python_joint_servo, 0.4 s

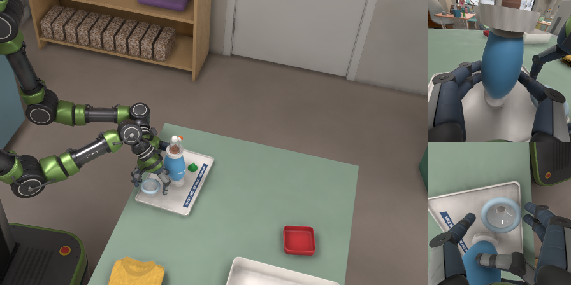R joints -36 23 83 -32 -80 -131, 573 56 886, 0 -4 -100, -97 26 -1, 85, tips 0 -52 146, 12 50 147, -12 50 147. L joints 12 4 85 81 -82 9, 632 134 921, 85 -48 -22, -49 -87 2, 54, tips 0 36 144, 12 -35 146, -12 -35 146. Torso joints 645. Base. Camera 907 -1173 2414, -7 69 -72, 99 15 5
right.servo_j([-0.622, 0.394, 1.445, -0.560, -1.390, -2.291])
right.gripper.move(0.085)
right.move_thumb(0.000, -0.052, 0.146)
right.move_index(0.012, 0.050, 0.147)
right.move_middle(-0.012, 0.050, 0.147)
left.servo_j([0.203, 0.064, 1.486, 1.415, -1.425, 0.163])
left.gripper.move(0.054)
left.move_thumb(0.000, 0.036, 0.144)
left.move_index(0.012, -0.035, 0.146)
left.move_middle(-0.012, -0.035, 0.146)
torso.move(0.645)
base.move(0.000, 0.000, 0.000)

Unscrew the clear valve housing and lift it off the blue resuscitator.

right.servo_j([-0.642, 0.445, 1.590, -0.631, -1.597, -2.276])
right.move_thumb(0.000, -0.051, 0.146)
left.servo_j([0.204, 0.064, 1.482, 1.419, -1.426, 0.168])
left.gripper.move(0.040)
left.move_thumb(0.000, 0.008, 0.137)
left.move_index(0.012, -0.012, 0.141)
left.move_middle(-0.012, -0.008, 0.138)
